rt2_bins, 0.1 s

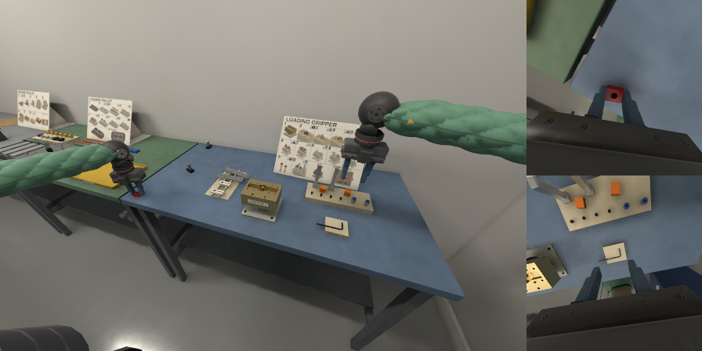R 658 -155 213, 0 0 -100, -9 -100 0, 48. L 603 713 19, 0 0 -100, 30 -95 0, 28. Base. Camera 146 24 545, 79 18 -58, 23 -97 0

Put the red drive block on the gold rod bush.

0 128 128 128 128 128 128 144 129 116 135 128 128 126 255 128 128 128
